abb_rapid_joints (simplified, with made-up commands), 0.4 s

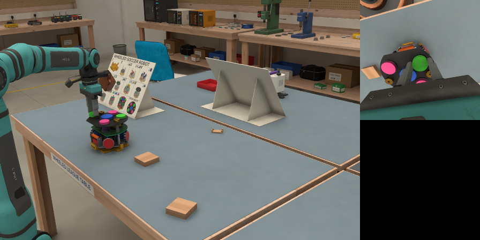R joints -38 -8 109 0 79 33, 467 313 153, 0 0 -100, -8 100 0, 39. Base. Camera -100 -1189 670, 52 78 -34, 82 -57 -4
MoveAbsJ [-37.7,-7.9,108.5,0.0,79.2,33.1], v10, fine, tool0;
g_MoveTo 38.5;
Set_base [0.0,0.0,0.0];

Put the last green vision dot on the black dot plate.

MoveAbsJ [-37.7,-8.1,109.4,-0.2,78.2,32.7], v20, fine, tool0;
g_MoveTo 0.4;
Set_base [0.1,0.0,0.0];
